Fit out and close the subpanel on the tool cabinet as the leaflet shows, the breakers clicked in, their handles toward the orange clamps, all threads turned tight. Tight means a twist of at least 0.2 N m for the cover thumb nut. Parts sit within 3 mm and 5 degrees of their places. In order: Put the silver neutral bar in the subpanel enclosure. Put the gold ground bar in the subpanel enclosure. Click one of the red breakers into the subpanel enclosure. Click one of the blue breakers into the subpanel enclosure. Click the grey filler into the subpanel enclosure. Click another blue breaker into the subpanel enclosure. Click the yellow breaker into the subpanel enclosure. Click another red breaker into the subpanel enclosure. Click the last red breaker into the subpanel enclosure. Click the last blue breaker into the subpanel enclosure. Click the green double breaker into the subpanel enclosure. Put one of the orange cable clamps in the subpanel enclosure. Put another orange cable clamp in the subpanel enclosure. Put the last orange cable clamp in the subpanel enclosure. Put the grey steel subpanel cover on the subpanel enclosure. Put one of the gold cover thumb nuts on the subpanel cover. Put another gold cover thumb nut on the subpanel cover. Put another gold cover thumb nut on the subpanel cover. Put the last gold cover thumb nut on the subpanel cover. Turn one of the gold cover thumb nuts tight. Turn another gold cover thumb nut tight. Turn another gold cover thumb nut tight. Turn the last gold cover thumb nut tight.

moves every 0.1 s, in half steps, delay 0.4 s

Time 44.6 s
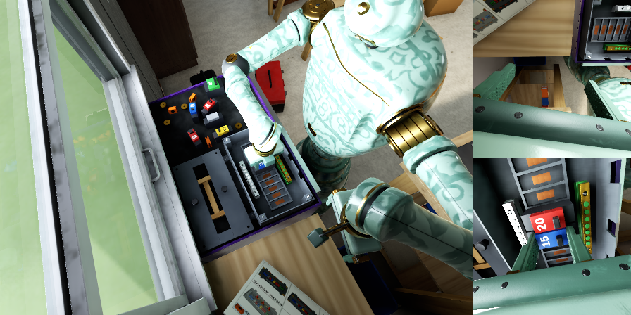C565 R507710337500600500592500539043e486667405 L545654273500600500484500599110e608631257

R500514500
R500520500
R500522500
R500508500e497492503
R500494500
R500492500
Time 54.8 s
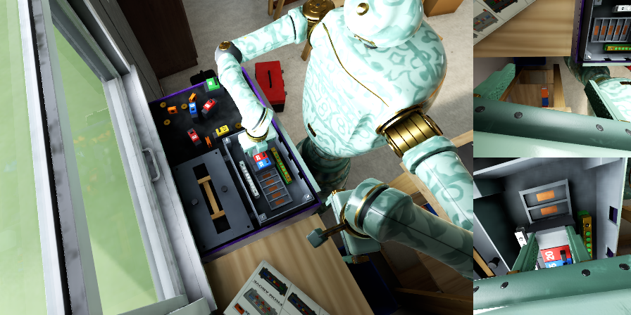C565 R502710349500600500592500540043e481665417 L545655273500600500484500599110e608631257

R501494502
hold
R500494503
R497466513500492500500
R495440528500480500509
R484454562500458500500e482468557
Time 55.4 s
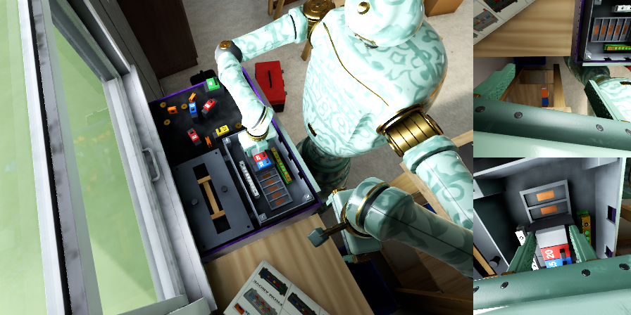C565 R502709349500600500592500540053e481665417 L545654273500600500484500599110e608631257

R475486598500434500500
R469502616500422500500
R469504619503420500500
R470506621503418500500
R470506618502418499500
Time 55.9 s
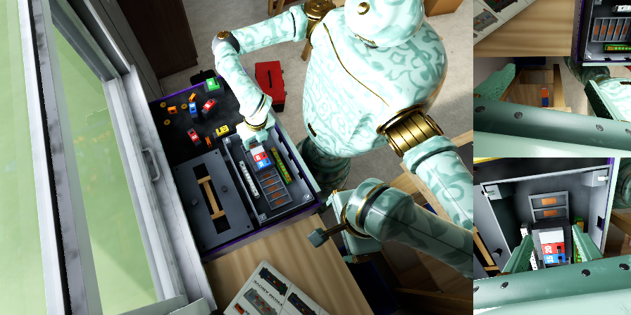C565 R501701355500600500584501554062e478659423 L546655273500600500484500599110e608631257

R469506619502418499500
R469506619501420502500
R470506621501420502500
R472506619502420499500
R472506614502422499500
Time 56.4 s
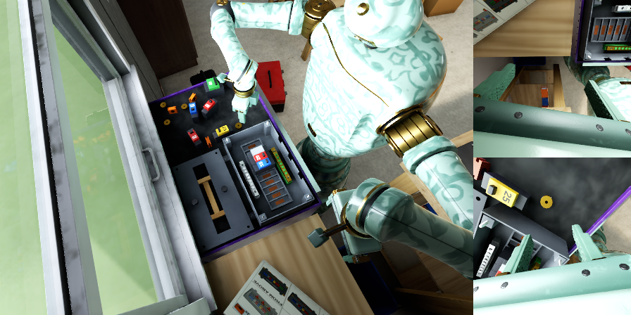C565 R493702383500600499533501594062e477654457 L545654273500600500484500599110e608631257

R473504605501428502500
R477504592501438502500
R482504575503450500500
R490504545503470500500
R496502517
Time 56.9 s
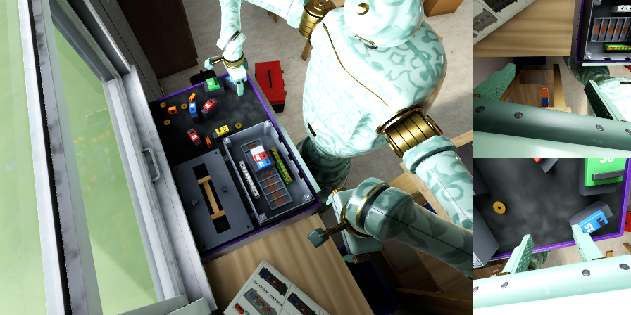C565 R484703417500600499454501589062e492651489 L545654273500600500484500599110e608631257

hold
hold
hold
hold
R504510502500502500500
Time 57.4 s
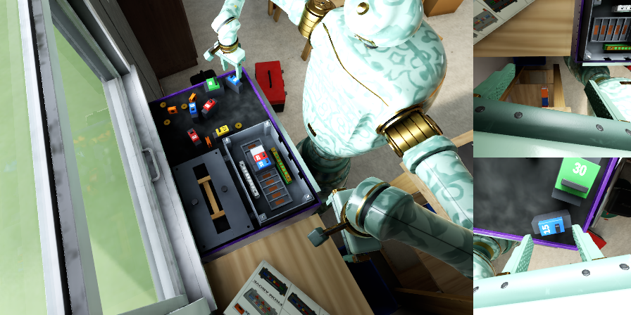C565 R480704433500600500425500566062e503652501 L545654273500600500484500599110e608631257

R506524501
R506540501
R503548500
R501538502
R500522500
